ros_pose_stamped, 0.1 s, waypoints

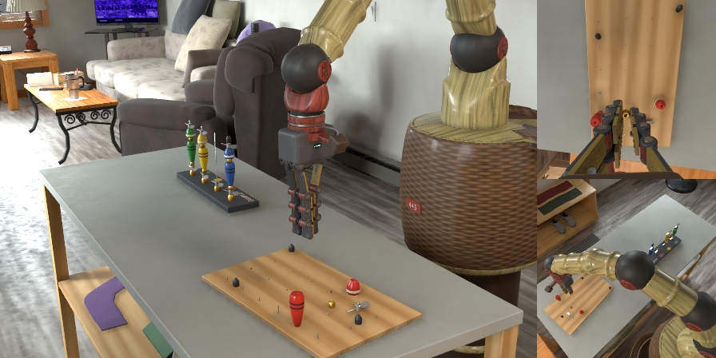R 644 308 164, 1 1 -100, -96 -28 -1, 10. Base. Camera 1149 1339 628, -37 -88 -31, -92 39 -3
pose: {position: {x: 0.6438, y: 0.3076, z: 0.1636}, orientation: {x: -0.799, y: 0.601, z: 0.000, w: 0.005}}
gripper: {position: 0.0104}
base: {forward: 0.0000, left: 0.0000, turn_left: 0.000}

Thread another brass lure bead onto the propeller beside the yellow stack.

pose: {position: {x: 0.6369, y: 0.2094, z: 0.1924}, orientation: {x: -0.804, y: 0.594, z: -0.001, w: 0.000}}
gripper: {position: 0.0000}
base: {forward: -0.0002, left: -0.0001, turn_left: 0.000}
